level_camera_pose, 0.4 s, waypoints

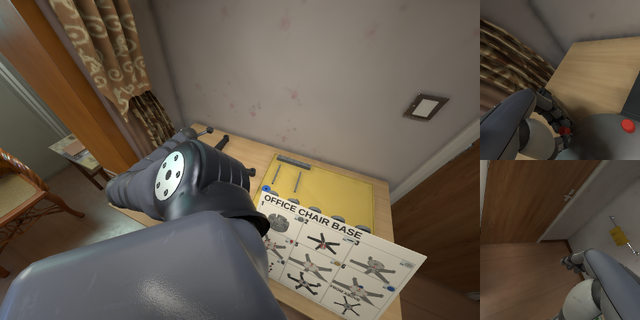R 489 239 -244, 0 100 0, 95 0 32, 96, tips 15 -12 123, 21 106 124, 4 106 125, -13 107 122, -28 104 102. L -248 656 650, 0 100 3, 52 2 -85, 6, tips 15 -35 124, 24 -56 125, 6 -56 125, -10 -43 56, -22 -42 51. Base. Head 72 48. Camera 736, 0 74 67, 100 0 0
R622560189500600500595500532096t500500500i500500500m500500500r500500500l500500500 L438664412500600503552502415006t500500500i500500500m500500500r500500500l500500500 B500500500 E500500

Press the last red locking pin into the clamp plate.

L438670412499600501553501415000t504471487i497515494m499514493
